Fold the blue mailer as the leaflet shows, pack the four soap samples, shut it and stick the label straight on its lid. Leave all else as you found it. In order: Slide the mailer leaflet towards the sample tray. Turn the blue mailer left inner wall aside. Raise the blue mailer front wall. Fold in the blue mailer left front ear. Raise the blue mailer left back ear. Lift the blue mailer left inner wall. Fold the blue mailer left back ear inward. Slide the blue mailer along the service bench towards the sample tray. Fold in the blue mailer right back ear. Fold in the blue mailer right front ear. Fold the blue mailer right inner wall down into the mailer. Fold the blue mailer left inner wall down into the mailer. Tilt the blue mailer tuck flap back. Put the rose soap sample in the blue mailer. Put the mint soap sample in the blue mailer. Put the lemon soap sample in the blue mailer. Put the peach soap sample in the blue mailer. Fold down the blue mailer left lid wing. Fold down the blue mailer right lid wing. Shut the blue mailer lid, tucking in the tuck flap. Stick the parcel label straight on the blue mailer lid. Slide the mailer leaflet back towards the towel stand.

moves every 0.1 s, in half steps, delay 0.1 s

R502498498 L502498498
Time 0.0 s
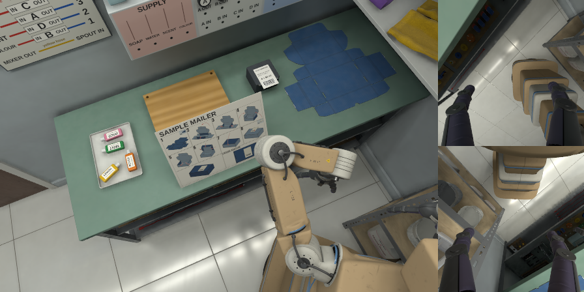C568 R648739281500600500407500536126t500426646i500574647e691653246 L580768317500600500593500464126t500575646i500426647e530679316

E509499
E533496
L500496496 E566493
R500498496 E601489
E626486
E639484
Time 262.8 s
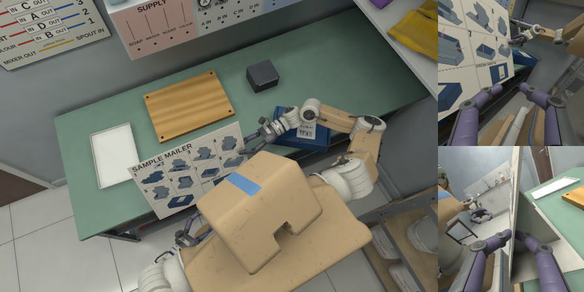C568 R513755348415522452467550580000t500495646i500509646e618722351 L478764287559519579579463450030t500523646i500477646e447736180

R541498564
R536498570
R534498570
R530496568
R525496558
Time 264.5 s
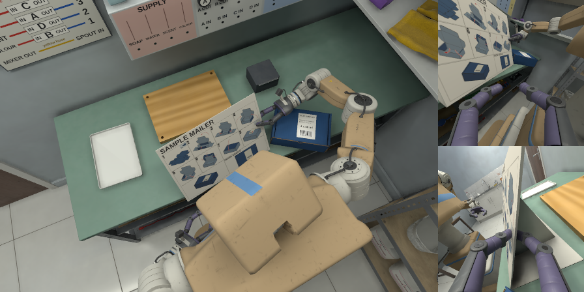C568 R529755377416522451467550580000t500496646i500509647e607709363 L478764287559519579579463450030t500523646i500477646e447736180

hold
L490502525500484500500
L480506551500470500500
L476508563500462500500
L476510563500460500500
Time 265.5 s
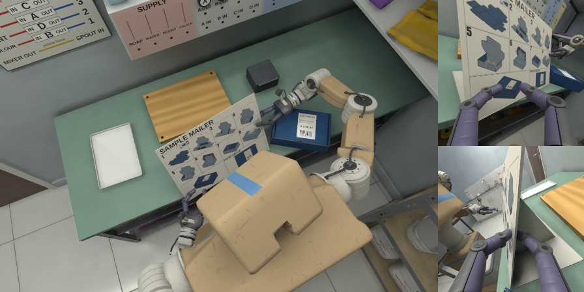C568 R529755377416522451467550580000t500496646i500509647e607709363 L468768312516519597592463492030t500523646i500477646e474744191

L478500541
R497496495 L480496535
R494496495 L480498535
L480498535
R495496496 L479498537i500499501
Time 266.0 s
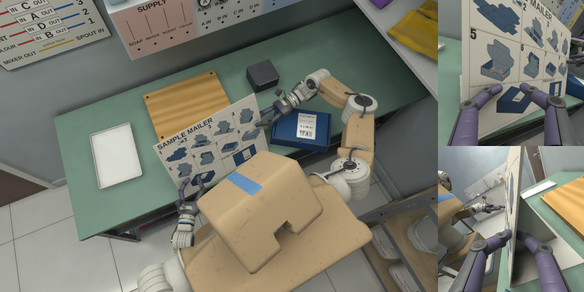C568 R528755376416523451467550580000t500496646i500509647e607710363 L463769323509519598593463499029t500523646i500478646e478749202

L479498537
R497496495 L481496533
L488496518
R498496496
hold
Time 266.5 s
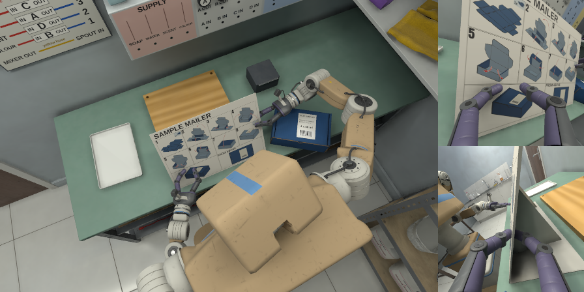C568 R528755376416523451467550580000t500495646i500509646e607710363 L459769331509519598593463499029t500523646i500477647e473754210

L498498499
hold
Rt500510495i500482491 L501498493
Rt500504498i500494497 L507498472
Rt500499500i500501500 L515498448
Rt500497500i500503500 L520498437
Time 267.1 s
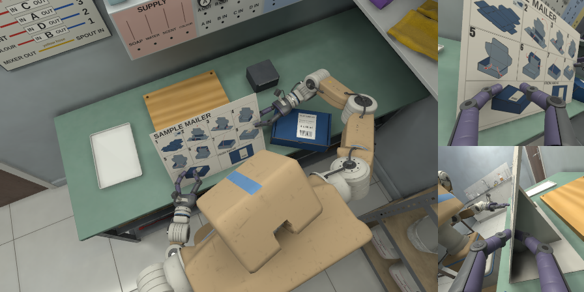C568 R528755376416522451467550580000t500495646i500510647e607710363 L460769328509520598593463499030t500523646i500477647e474753208

R501496496t500495500i500504500 L519498434
Rt500481499i500516499 L518498435
R506498499t500479500i500521499 L520498437e524460450
R531496509t500485500i500513500 L520498437
R559490519i500505500 L519498438
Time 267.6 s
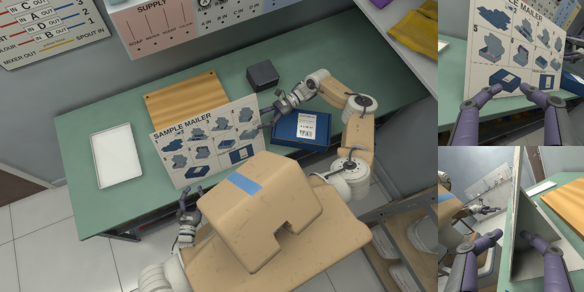C568 R529755376416522451466550580035t500475646i500527646e607710363 L465769311508520598593463499030t500523646i500477647e479744194

R568472508i500499500 L511498460
R564458487
R554448464
R546442452
R542440447e582478445
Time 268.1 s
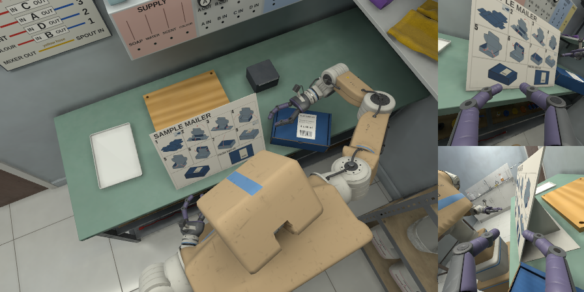C568 R545747375415523452467549581040t500472646i500528646e616703360 L467769305509519598593463499030t500523646i500477647e481738187

R538442449
R523460465
R508482483
hold
hold
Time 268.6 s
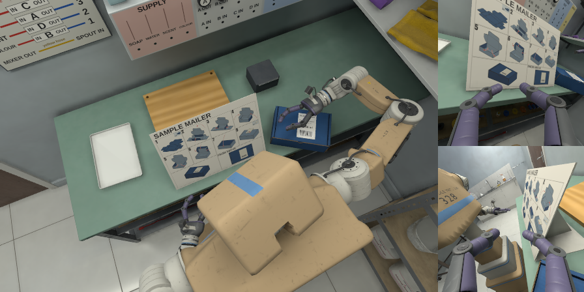C568 R552738367416523451467550580039t500472646i500528646e631698350 L467769305509519598593463499030t500523646i500477647e481738187

hold
hold
L498498496
L497498495
hold
hold
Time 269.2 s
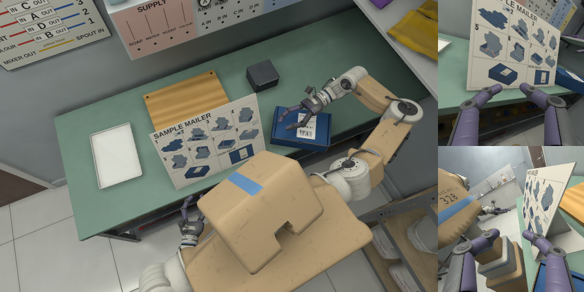C568 R552738367416522451467550580039t500472646i500528646e631698350 L467769304509519598593463499030t500523646i500477647e481738187

hold
hold
hold
hold
hold
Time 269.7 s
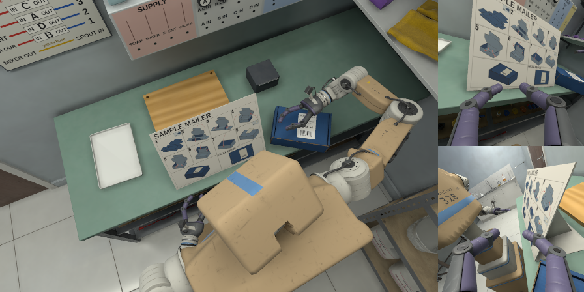C568 R552738367416522451467550580039t500472646i500528646e631698350 L467769304509519598593463499030t500523646i500477647e481738187

hold
hold
hold
hold
hold
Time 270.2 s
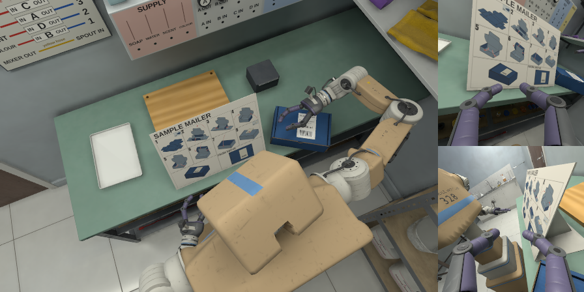C568 R552738367416522451467550580039t500472646i500528646e631698350 L467769304509519598593463499030t500523646i500477647e481738187

done
